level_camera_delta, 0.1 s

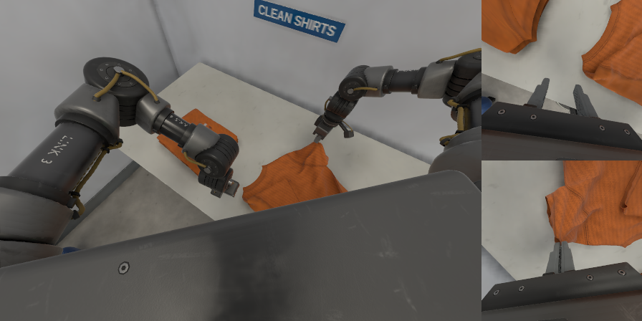R 344 626 439, 0 100 0, -70 0 -72, 2. L -62 622 212, 2 98 18, 91 6 -41, 48. Base. Head -12 62. Camera 763, 0 88 47, 100 0 0

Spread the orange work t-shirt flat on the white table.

R504516504500503500503 L500500500 B500500500
